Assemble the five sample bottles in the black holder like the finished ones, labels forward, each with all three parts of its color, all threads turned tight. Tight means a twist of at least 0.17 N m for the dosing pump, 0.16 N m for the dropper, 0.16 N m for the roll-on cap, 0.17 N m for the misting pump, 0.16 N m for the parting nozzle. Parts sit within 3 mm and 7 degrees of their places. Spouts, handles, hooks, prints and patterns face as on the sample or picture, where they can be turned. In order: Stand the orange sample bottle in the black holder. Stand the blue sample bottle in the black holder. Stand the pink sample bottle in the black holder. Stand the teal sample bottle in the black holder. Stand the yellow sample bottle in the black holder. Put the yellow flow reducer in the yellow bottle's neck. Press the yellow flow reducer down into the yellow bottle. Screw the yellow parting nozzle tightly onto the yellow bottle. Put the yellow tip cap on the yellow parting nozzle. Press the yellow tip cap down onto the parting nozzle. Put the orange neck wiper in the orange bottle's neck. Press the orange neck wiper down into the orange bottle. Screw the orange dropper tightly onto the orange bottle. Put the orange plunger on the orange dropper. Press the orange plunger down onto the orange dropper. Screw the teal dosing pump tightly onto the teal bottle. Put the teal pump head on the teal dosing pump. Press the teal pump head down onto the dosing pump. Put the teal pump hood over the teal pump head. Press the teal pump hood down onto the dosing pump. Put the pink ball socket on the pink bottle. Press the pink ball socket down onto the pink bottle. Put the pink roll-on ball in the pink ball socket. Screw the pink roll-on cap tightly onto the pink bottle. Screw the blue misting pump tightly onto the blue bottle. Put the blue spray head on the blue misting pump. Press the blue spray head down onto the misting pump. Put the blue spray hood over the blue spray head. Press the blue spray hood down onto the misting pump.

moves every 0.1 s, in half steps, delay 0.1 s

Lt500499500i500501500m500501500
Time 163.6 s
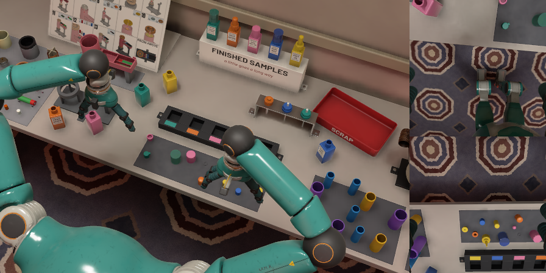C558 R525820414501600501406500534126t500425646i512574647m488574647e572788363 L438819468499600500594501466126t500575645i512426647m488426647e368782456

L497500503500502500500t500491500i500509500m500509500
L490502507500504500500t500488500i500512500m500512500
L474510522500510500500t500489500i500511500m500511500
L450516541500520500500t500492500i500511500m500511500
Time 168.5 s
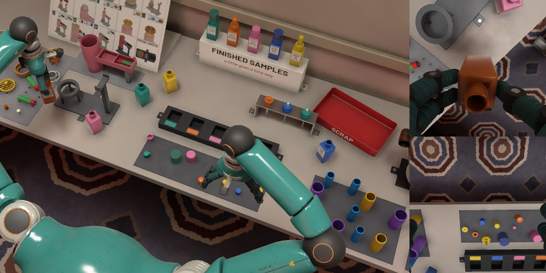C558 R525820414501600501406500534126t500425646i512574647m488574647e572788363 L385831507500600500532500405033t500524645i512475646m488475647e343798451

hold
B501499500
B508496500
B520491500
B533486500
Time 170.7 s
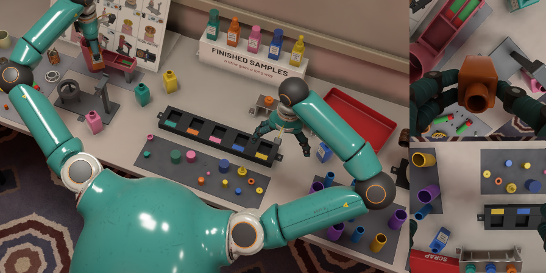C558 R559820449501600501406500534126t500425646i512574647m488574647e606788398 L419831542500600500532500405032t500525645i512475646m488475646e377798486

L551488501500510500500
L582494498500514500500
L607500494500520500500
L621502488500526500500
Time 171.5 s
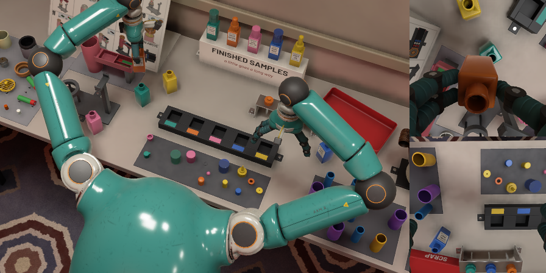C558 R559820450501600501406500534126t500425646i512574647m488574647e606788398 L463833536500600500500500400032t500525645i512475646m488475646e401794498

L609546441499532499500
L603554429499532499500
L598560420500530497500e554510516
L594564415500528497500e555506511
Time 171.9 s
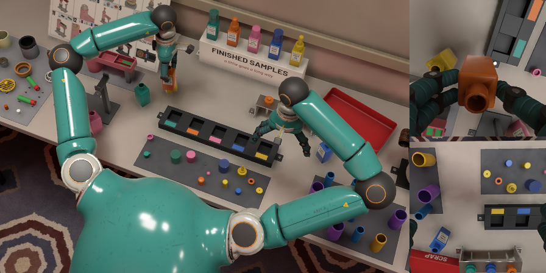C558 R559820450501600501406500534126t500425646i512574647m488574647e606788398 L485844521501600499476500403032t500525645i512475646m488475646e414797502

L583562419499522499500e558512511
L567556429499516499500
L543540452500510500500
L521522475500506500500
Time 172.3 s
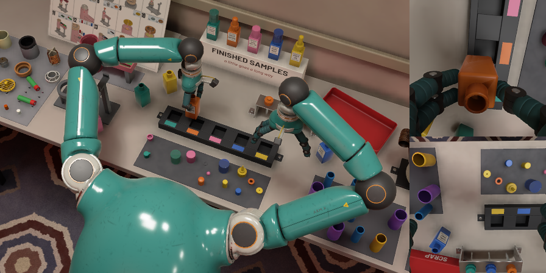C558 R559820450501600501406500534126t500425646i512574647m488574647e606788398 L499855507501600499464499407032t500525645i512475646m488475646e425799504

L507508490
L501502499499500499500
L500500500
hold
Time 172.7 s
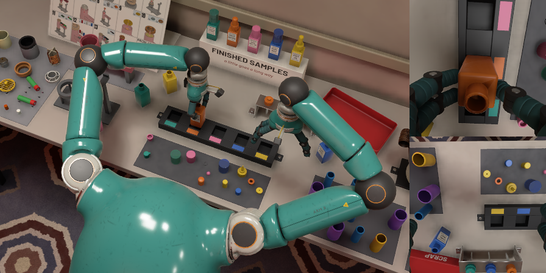C558 R559820450501600501406500534126t500425646i512574647m488574647e606788398 L501857505501600499463499407032t500525645i512475646m488475646e426800504

hold
L499502501
L496506502503498500500
L496508502
L497510500503498500500
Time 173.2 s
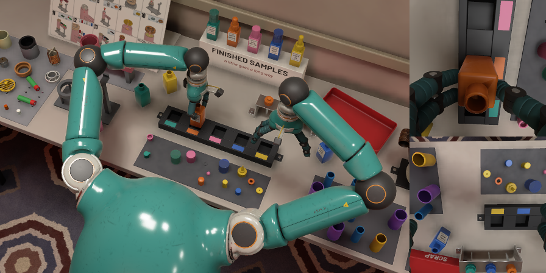C558 R559820450501600501406500534126t500425646i512574647m488574647e606788398 L500858505501600500463500407032t500525645i512475646m488475646e425800504

L497514500
L497516500
L500518500
L501518501
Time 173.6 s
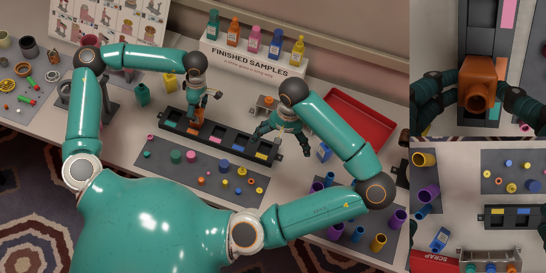C558 R559820450501600501406500534126t500425646i512574647m488574647e606788398 L500861505501600501464501407032t500525645i512475646m488475646e425802505

L500518500
L500518500
L500512500
L500506500
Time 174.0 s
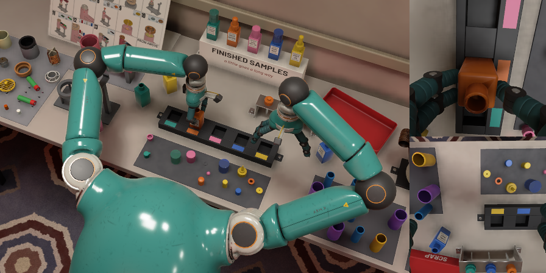C558 R559820450501600501406500534126t500425646i512574647m488574647e606788398 L500865505501600500464501407032t500525645i512475646m488475646e425804505

L500502500
hold
hold
R509504505500498500500t500508500i500492500m500492500 L500500500t500492498i500507498m500507498
R520510514500492500500t500512500i500488500m500488500 L500498500t500499500i500500501m500500501
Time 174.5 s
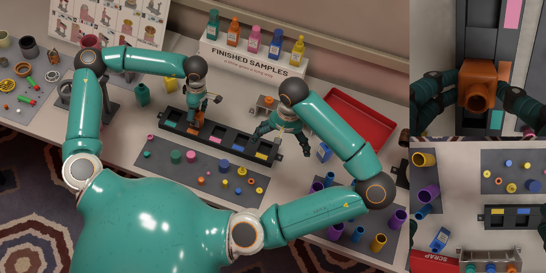C558 R560820450501600501406500534126t500427646i512572647m488572647e606788398 L500865505501600501464501407033t500525645i512475646m488475646e425804505

R546526530500482500500t500511500i500489500m500489500e511526503 Lt500501500i500498500m500498500
R571542548500468500500t500509499i500490499m500490499 L500498500t500502500i500497500m500497500
R591560561500452500500t500507500i500489500m500489500 L500490500t500504499i500497499m500497499
R601574565501442501500t500506500i500489500m500489500 L500474500t500505500i500496500m500496500
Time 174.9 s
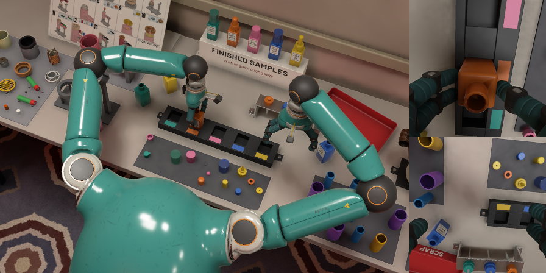C558 R571827457500600500401500516102t500439646i512559647m488559647e609795398 L500865505501600501464501407038t500527645i512472647m488472647e425803505

R604582568501436501500t500506500i500488500m500488500 L500452500t500505500
R604584568501436499500t500507500i500489500m500489500 L499434499500498500500e498462487
R596582564501446499500t500507500i500489500m500489500 L484426491500488500500
R583574554501460499500t500508500i500488500m500488500 L465426478499474501500i500499500
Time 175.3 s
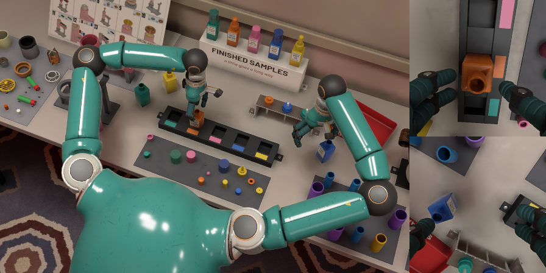C558 R594844471500600500404499471081t500447646i512545647m488545647e611802402 L499853505501600501466501406046t500532645i512469647m488469647e423796503

R555552538501476499500t500508500i500488500m500488500e499510518 L437436462499450501500
R527528520501488499500t500509500i500495500m500495500 L414446449499430501500
R509508508t500509500i500495500m500495500 L408462443499428501500
R503504503t500509500 L418474450499436501500
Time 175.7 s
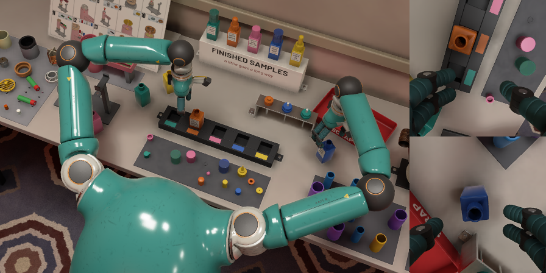C558 R604854478500600499410500456059t500458646i512534647m488534647e611803405 L482839494501600501512501401046t500532645i512469647m488469647e408789498

Rt500502499i500496499m500496499 L447488469499456501500
Rt500512498i500488498m500488498 L474496484499478501500e477490486
Rt500503500i500499500m500499500
Rt500513498i500493499m500493499
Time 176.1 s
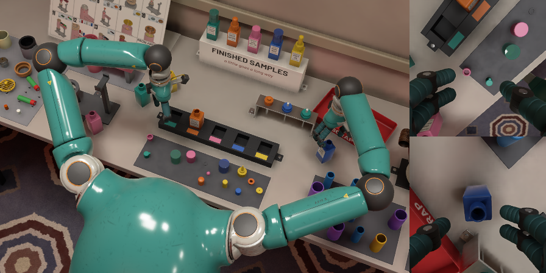C558 R604854478500600500410500456044t500466645i512527646m488527646e611803405 L475837490500600501532501405046t500532645i512469647m488469647e401787494

Rt500500501i500505501m500505501
L499500501
Rt500496501
R500500497500498500500i500503500m500503500
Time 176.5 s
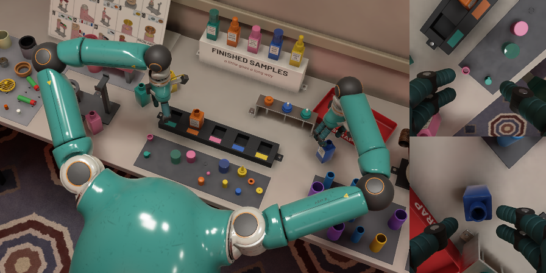C558 R604854478500600500410500456044t500469645i512530647m488530647e611803405 L475837490500600501532500405046t500532645i512469647m488469647e401787495

R498506496501496501500
R498524496
R501540496500498500500
R500548497
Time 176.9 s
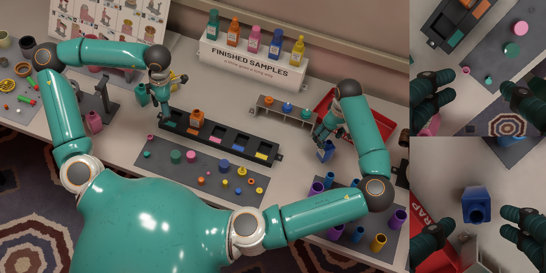C558 R604857478500600500411500455047t500467646i512532647m488532647e612805404 L475837490500600501532500405046t500532645i512469647m488469647e401787495

R500544500t500504500i500496500m500496500
R500530500t500505500i500495500m500495500
R500516500t500505500
Rt500505500i500495500m500495500
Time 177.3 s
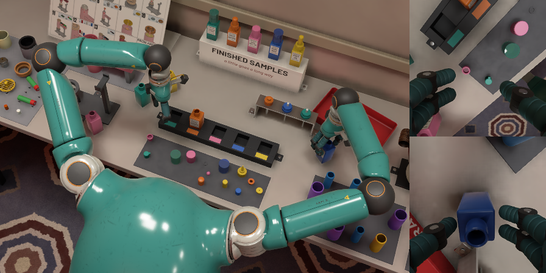C558 R604865477500600500411500454040t500471646i512528647m488528647e612807403 L475837490500600500532500405046t500532645i512469647m488469647e401787495

Rt500505500i500495500m500495500
Rt500502500i500495500m500495500
Rt500504499i500498500m500498500
R500498500t500510497i500494498m500494498
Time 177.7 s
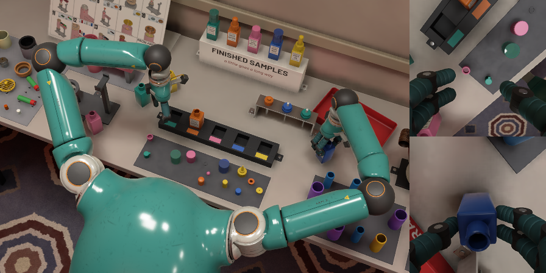C558 R604866477500600500411500454035t500473646i512525647m488525647e612807403 L475837490500600501532500405046t500532645i512469647m488469647e401787495

R500488500t500517495i500490497m500490497
R497474500t500517494i500488496m500488496
R480456503500496500500t500517494i500487496m500487496
R458444507500490500500t500517494
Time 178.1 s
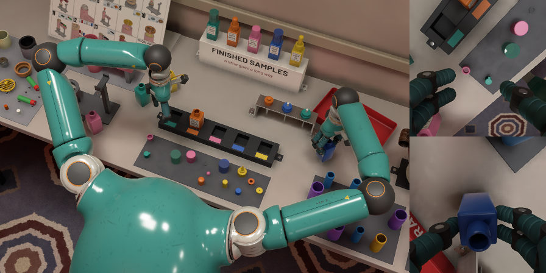C558 R603862477500600500411500454033t500475645i512525647m488525647e612805404 L475837490500600501532500405046t500532645i512469647m488469647e401787495

R425456515500482500500e488480527 L500500500
R400478518500474500500e484482540
R385492520499464501500e480488553
R380498522499458501500e476492560
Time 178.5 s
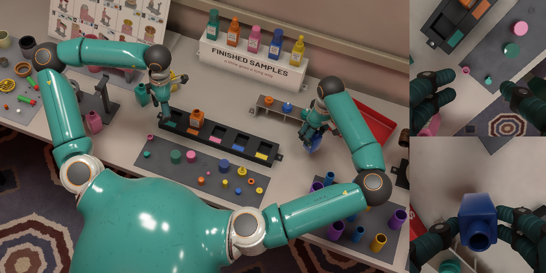C558 R583854481500600500422500437033t500475645i512525646m488525646e609802412 L475838490500600500532500405046t500532645i512469647m488469647e401787495

R379500523499454501500e469490567
R376500523500454503500
R377500522500458503500
R382500520499462501500
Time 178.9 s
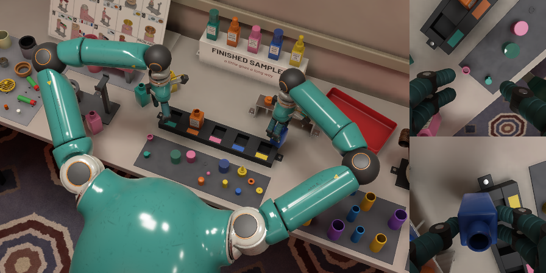C558 R556854487499600499447499415033t500475645i512525646m488525646e601801428 L475837490500600501532501405046t500532645i512469647m488469647e401788495

R399500520499470501500e452494565
R420502515500480503500e459494549
R452508510e475500529
R480512503500498500500e490504513
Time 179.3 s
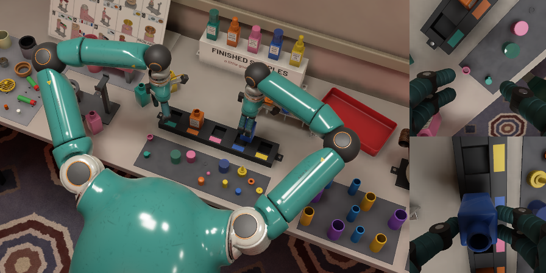C558 R539854490499600498462498408033t500475645i512525646m488525646e592800439 L475837490500600501532500405046t500532645i512469647m488469647e401788495

R496510502e497500503
Re501500499
hold
hold
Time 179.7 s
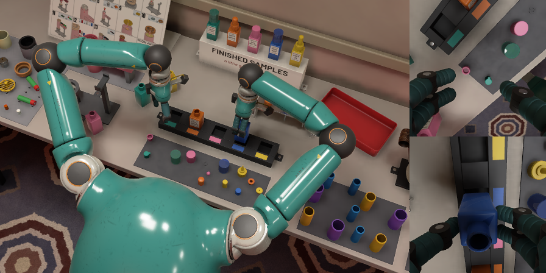C558 R538856490499600498462498408033t500475645i512525646m488525646e592800439 L475837490500600501532500405046t500532645i512469647m488469647e401788495

R503502500
R503506500499498501500
R503508497
R501510499
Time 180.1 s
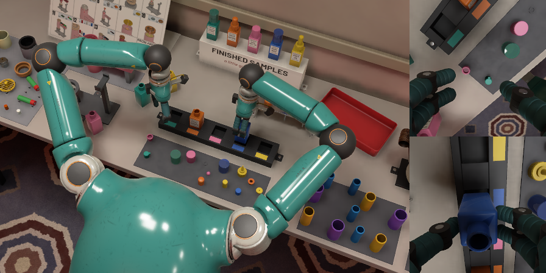C558 R538857490498600498462497407033t500475645i512525646m488525646e592801439 L475837490500600501532500405046t500532645i512469647m488469647e401788495

R503514500499500499500
R500516500
R500518500
R500518500
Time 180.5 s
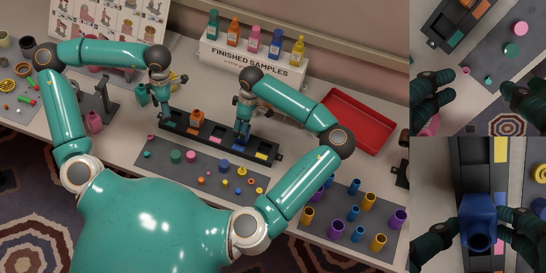C558 R539860490499600497462497407033t500475645i512525646m488525646e592802440 L475837490500600501532500405046t500532645i512469647m488469647e401788495

R500518500
R500516500
R500512500
R500508500
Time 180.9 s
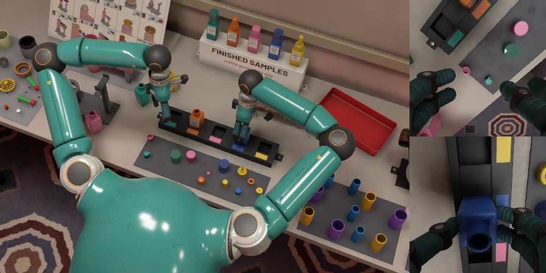C558 R539864490499600497462497407033t500475645i512525646m488525646e593804440 L475837490500600501532500405046t500532645i512469647m488469647e401788495

hold
hold
R500500500t500512496i500490497m500490497 L496500499500494500500
R500498500t500504499i500496499m500497499 L490500499499486501500
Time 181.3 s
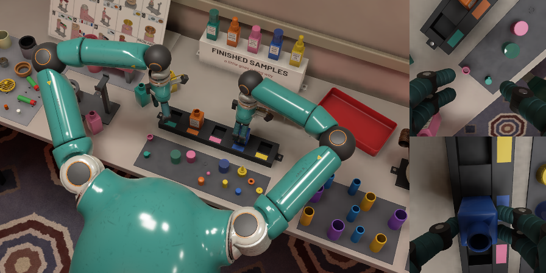C558 R539864490499600497462497407033t500475645i512525646m488525646e593804440 L474837489500600500535500406046t500532645i512469647m488469647e401788494

Rt500499500i500501500m500501500 L474500498499464501500
R500496500t500498500i500502500m500502500 L458500498497442503500
R500484500t500497500i500503500m500503500 L439500500497418503500e443500473
R501468499t500496500i500504500m500504500 L424500505496402504500e428506465
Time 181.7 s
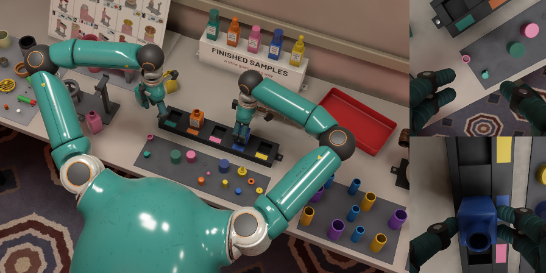C558 R539862490499600497462497407039t500472645i512528647m488528647e593804440 L464837489499600498575500434046t500532645i512469647m488469647e393788491

R513440493t500495500i500505500m500505500 L415500505494394503500e420526465
R531418485 L411500507493390502500
R563406469i500502500m500502500e530464443 L408500507493390502500
R591412454500502500500e543468420 L408500507493390502500
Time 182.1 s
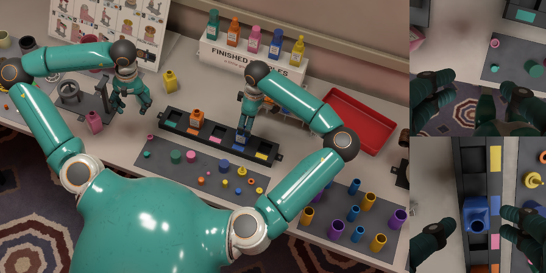C558 R546847486499600497462497407047t500468645i512531647m488531647e596797433 L447838491501600493600499499046t500532645i512469647m488469647e374794482

R605436445501502499500e550486410 L410500505494390500500
R609464443e550502407 L410500505494390500500
R612486443501500499500e546512405 L410500508496390499500
R612496443501502499500e540520406 L414500509496392496500
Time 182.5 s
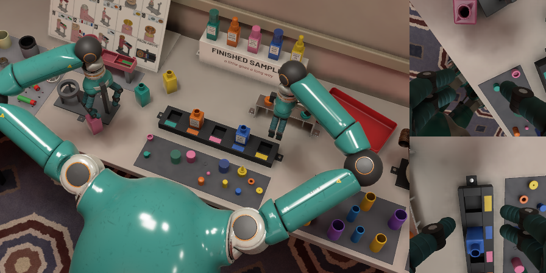C558 R569837474499600499461499408047t500467645i512531647m488531647e607796412 L427838492508599493568499573046t500532645i512469647m488469647e358803466

R612500443501502499500e530520407 L425502509496392496500e456532428
R607500445501502499500e523518412 L441506507497392497500
R602500448e516518422 L461524507498390496500
R591502454e510514435 L482546510500394494500
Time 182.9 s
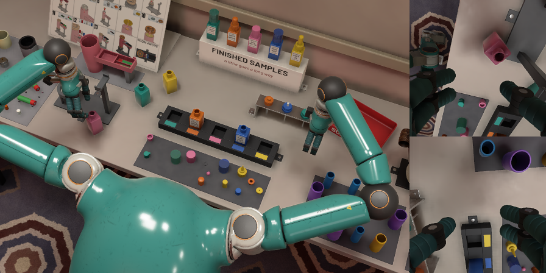C558 R592837461499600500460500408047t500467645i512531647m488531647e612801393 L414840494515599501493500600046t500532645i512469647m488469647e350810451

R559500470 L502566530500410497500
R529500486 L515572548500430497500
R511502497 L517556543500456497500
L512532528501476499500
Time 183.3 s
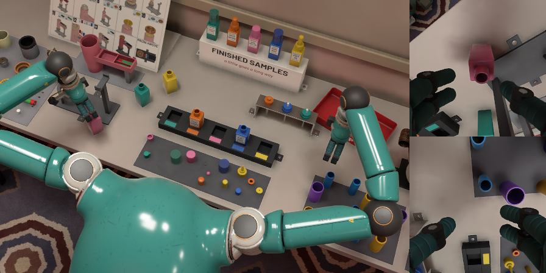C558 R601837457500600500460500408047t500467645i512531647m488531647e612802387 L416853502514599509443501582046t500532645i512469647m488469647e350809450

L506512511
L503502503
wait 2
L500502497500500500500
L501506496
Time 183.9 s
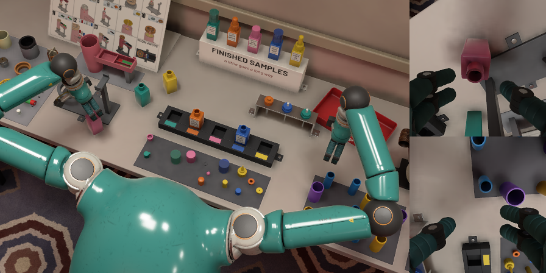C558 R601837457500600500460500408047t500467645i512531647m488531647e612802387 L417855503514598511440500580046t500532645i512469647m488469647e350808451

L501522496
L500540497
L500548497
L499544499t500497500i500504500m500504500
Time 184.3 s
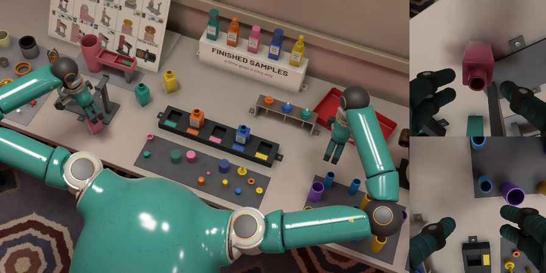C558 R601837457500600500460500408047t500467645i512531647m488531647e612802387 L417861502514598510440500580046t500532645i512469647m488469647e350808450

L500530500t500496500i500505500m500505500e500508503
L500514500t500496500i500505500m500505500e500506503
R500500500 L500504500t500496500i500505500m500505500
Lt500496500i500505500m500505500
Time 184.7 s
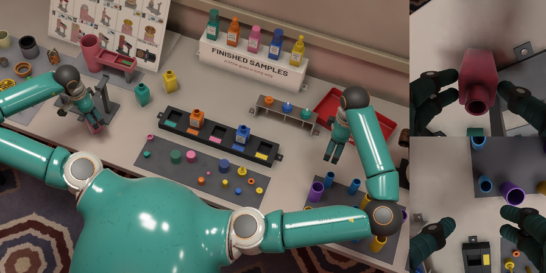C558 R601837457500600500460500408047t500467645i512531647m488531647e612802387 L417867502514598510440500580038t500529645i512473647m488473647e350809450

L500500500t500496500i500505500m500505500
Lt500498499i500502499m500502499
Lt500492498i500506498m500506498
L502500504t500485496i500510497m500511497 B498500500
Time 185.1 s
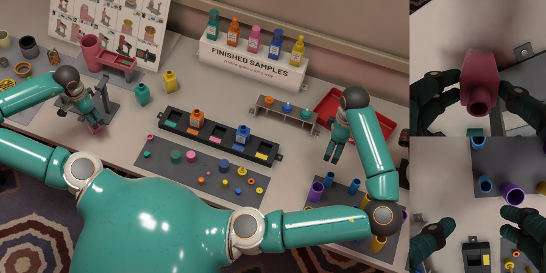C558 R601837457500600500460500408047t500467645i512531647m488531647e612802387 L417867502514598510440500580035t500527645i512476646m488476647e350809450

L505500510t500483495i500512497m500512497 B495500500
L506500514i500513497m500513497 B493501500
L508500518t500484495m500513496 B490501500
L509500522i500513496 B488500500
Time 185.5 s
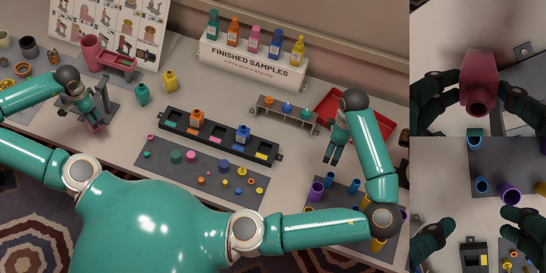C558 R600837455500600500460500408047t500467645i512531647m488531647e611802385 L417867503514598510440500580033t500526645i512476647m488476647e350808451

L509500525 B487500500
L511500527 B486501500
L511500527 B485501500
L509500525 B486501500
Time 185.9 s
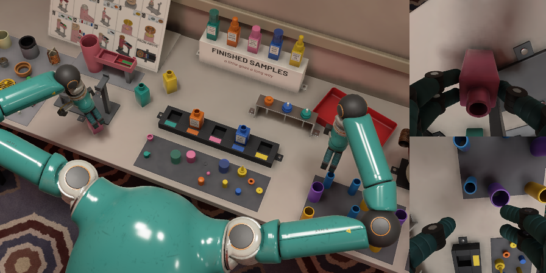C558 R597837449500600500460500408047t500467645i512531647m488531647e609802379 L417867503514598510440500580032t500526645i512476646m488476647e350807450

L511500524 B487500500
L509500522 B489500500
L508500518 B491500500
L505500513500498500500 B494500500
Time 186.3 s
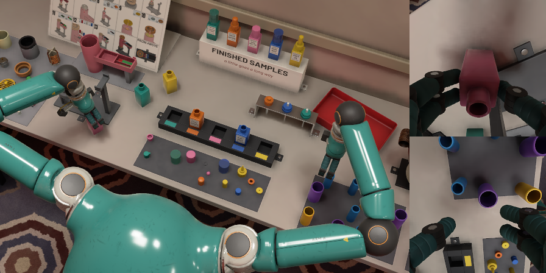C558 R595837444500600500460500408047t500467645i512531647m488531647e607802374 L417867502514598510440500580032t500526645i512476646m488476647e350807450

B497500500
hold
hold
hold
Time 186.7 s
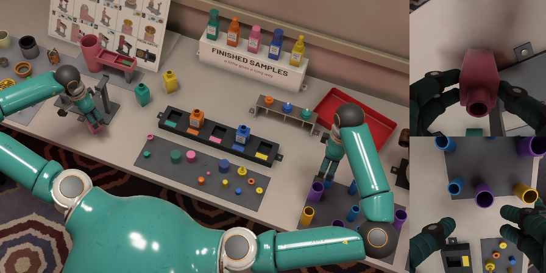C558 R595837444500600500460500408047t500467645i512531647m488531647e607802374 L417867503514598510439500579032t500526645i512476646m488476647e350806450

hold
L500490500
L500474500
L500452497
L501436493500502500500
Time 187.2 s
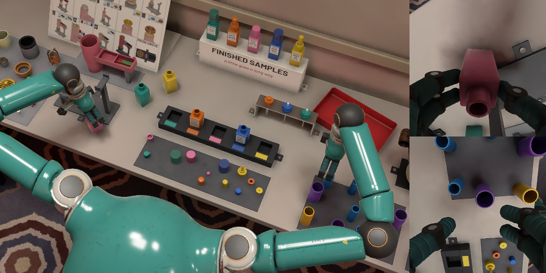C558 R595837443500600500460500408047t500467645i512531647m488531647e607802374 L417861502514598511439500579032t500526645i512476646m488476647e350806450

L504446479500510500500
L512468461500522500500
L528486441500538500500
L546496428500554500500
